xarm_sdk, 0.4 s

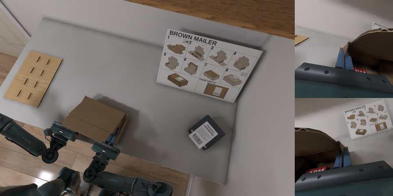R 439 -102 905, 100 -1 -7, -1 -100 -2, 2. L 440 105 906, 100 2 -8, 2 -100 4, 2. Base. Camera 321 -298 1792, 33 13 -93, 39 -92 0
right.set_servo_cartesian([439.1, -102.2, 905.0, -165.5, -85.9, -15.2])
right.set_gripper_position(16)
left.set_servo_cartesian([440.3, 104.6, 906.1, 156.5, -84.9, 24.8])
left.set_gripper_position(19)
base.move(0.0, 0.0, 0.0)

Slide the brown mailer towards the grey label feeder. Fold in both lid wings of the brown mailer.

right.set_servo_cartesian([415.2, -100.5, 899.5, -177.9, -84.7, -2.9])
right.set_gripper_position(134)
left.set_servo_cartesian([418.6, 104.0, 905.5, 167.4, -84.3, 13.5])
left.set_gripper_position(429)
